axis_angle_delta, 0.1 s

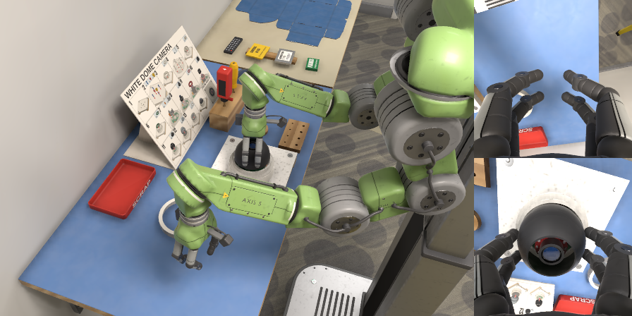R 429 -82 120, 0 0 -100, -24 97 0, 90, tips 18 -55 147, 18 51 147, -18 51 147, -18 -55 147. L 435 326 169, 0 0 -100, 26 97 0, 27, tips 19 22 147, 18 -22 146, -18 -21 146, -18 22 147. Base. Camera 195 798 1042, 21 -66 -72, -95 -32 2

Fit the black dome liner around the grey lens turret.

right position: 0.0 0.0 -1.0; rotation: -0.57 -0.81 -0.13 0.3; gripper: 7.6; thumb: 0.0 0.3 0.1; index: 0.0 -0.5 0.0; middle: 0.0 -0.5 0.1; ring: 0.0 0.7 0.1
left rotation: 0.88 0.47 0.00 0.1; gripper: 2.7; thumb: 0.0 0.1 0.0; index: 0.0 0.0 0.0; middle: 0.0 0.0 0.0; ring: 0.0 0.0 0.0
base: 0.0 0.0 0.0
